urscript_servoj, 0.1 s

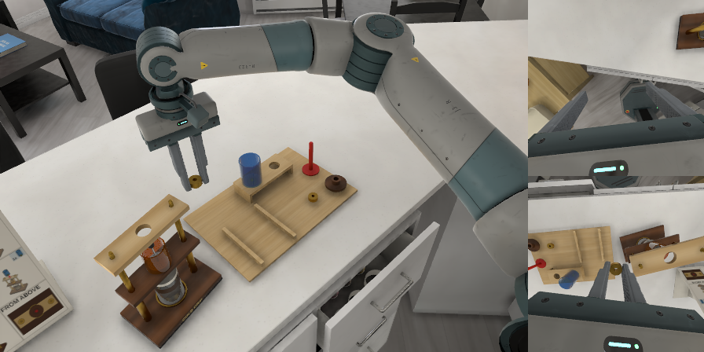R joints 107 37 -95 84 -77 96 -105, 674 -246 285, -1 0 -100, 47 88 0, 26. L joints 109 46 -96 103 105 -94 57, 590 260 276, 0 0 -100, 0 -100 0, 128. Torso joints 799. Base. Camera 230 130 829, 43 -58 -70, -84 -54 -7
servoj([1.8654, 0.6391, -1.6621, 1.4578, -1.3438, 1.6835, -1.8346]) # right
rq_move(204) # right
servoj([1.9069, 0.7979, -1.6778, 1.7977, 1.8256, -1.6488, 0.9986]) # left
rq_move(0) # left
set_torso([0.799])
set_base([0.000, 0.000, 0.0000])

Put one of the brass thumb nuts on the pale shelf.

servoj([1.8709, 0.5319, -1.6687, 1.3692, -1.3287, 1.6717, -1.8826]) # right
rq_move(223) # right
servoj([1.9078, 0.7980, -1.6772, 1.7987, 1.8268, -1.6491, 0.9996]) # left
set_base([0.000, 0.000, -0.0001])
